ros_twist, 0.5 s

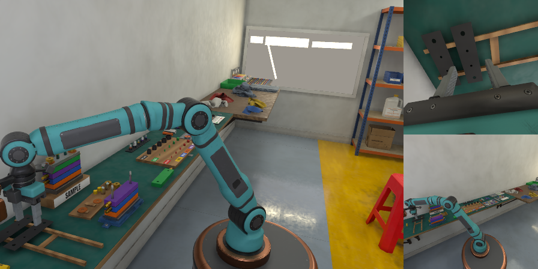R 846 373 869, -1 0 -100, -92 39 1, 56. Base. Camera 435 1218 1442, -11 -94 -32, -99 9 6

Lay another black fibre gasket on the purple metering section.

twist: {linear: {x: 0.001, y: -0.001, z: -0.016}, angular: {x: 0.00, y: 0.00, z: 0.00}}
gripper: {position: 0.056}
cmd_vel: {linear: {x: 0.000, y: 0.000}, angular: {z: 0.000}}
